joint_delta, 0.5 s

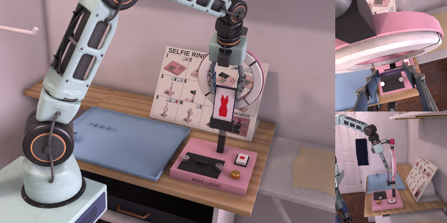R joints 52 19 24 92 4 54 -37, 527 -265 281, 34 2 -94, 6 -100 0, 66. Torso joints 438. Base. Camera -559 -526 754, 82 34 -45, 41 -91 5

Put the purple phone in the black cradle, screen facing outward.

R501500500502501497498515 B500500500
